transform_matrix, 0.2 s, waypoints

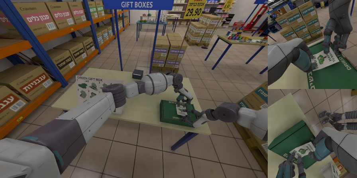R 555 -317 895, 72 48 -50, -61 9 -79, 11, tips 21 38 153, 23 84 155, 9 55 92. L 647 -323 880, -17 0 -99, 3 100 0, 10, tips 25 -37 153, 24 -79 155, 9 -54 92. Base. Head 8 45. Camera 162 12 1499, 70 10 -71, 14 -99 0
right matrix: 0.330 -0.609 0.721 0.555 -0.874 0.092 0.478 -0.317 -0.357 -0.788 -0.501 0.895; gripper: 0.011; thumb: 0.021 0.038 0.153; index: 0.023 0.084 0.155; middle: 0.009 0.055 0.092
left matrix: -0.985 0.031 -0.168 0.647 0.031 1.000 0.003 -0.323 0.168 -0.002 -0.986 0.880; gripper: 0.010; thumb: 0.025 -0.037 0.153; index: 0.024 -0.079 0.155; middle: 0.009 -0.054 0.092
base: 0.000 0.000 0.000
head: 0.140 0.785

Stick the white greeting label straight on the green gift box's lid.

right matrix: 0.327 -0.613 0.719 0.535 -0.873 0.094 0.478 -0.317 -0.361 -0.784 -0.505 0.901; gripper: 0.012; index: 0.022 0.086 0.155; middle: 0.009 0.054 0.093
left matrix: -0.985 0.022 -0.169 0.649 0.023 1.000 -0.001 -0.321 0.169 -0.005 -0.986 0.871; gripper: 0.013; thumb: 0.021 -0.034 0.153; index: 0.023 -0.081 0.155; middle: 0.009 -0.054 0.093
